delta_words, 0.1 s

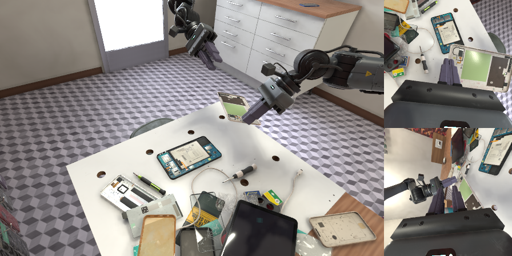R 81 283 627, 42 34 -84, -51 85 9, 22. L 182 387 487, -61 79 -11, -8 7 99, 0. Camera 520, 3 66 75, 100 -5 0

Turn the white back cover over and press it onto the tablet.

R right 0 L left 40 up 42 away 1 tipnear 5 cw 19 tipleft 6 open 1
